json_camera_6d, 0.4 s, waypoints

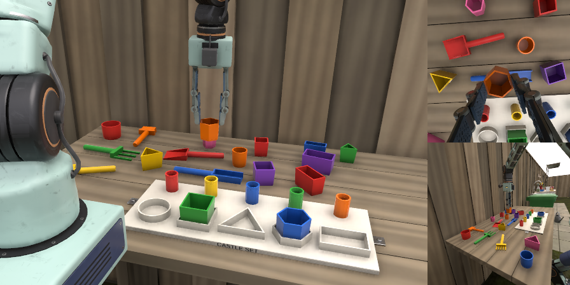R -9 -67 902, -2 92 40, 100 4 -5, 45. Base. Camera 1202, 1 -92 -39
{"arm": {"position": [-0.009, -0.067, 0.902], "rotation": [0.062, -0.397, 0.916, 0.998, 0.044, -0.049], "gripper": 0.045}, "base": [0.000, 0.000, 0.000]}

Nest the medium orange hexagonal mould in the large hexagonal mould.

{"arm": {"position": [0.065, -0.014, 0.781], "rotation": [-0.112, -0.387, 0.915, 0.994, -0.029, 0.109], "gripper": 0.040}, "base": [0.000, 0.000, 0.000]}
